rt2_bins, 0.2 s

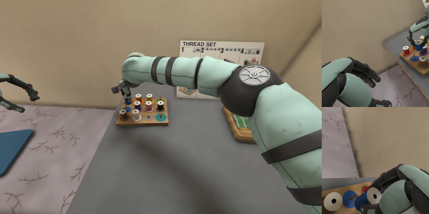R 647 150 112, 1 5 -100, 82 58 4, 23, tips 13 20 105, 18 56 105, 3 56 105. L 477 368 231, 0 -33 -94, -100 -3 1, 36, tips 13 -15 104, 18 -64 105, 3 -64 105. Base. Head 0 28. Camera 225 3 454, 73 0 -69, 0 -100 0

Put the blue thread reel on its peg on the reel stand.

0 135 141 121 128 128 128 229 128 128 128 128 128 128 128 128 128 128 128 128 128 128 128 139 128 128 128 128 128 128 128 128 128 128 128 128 128 128
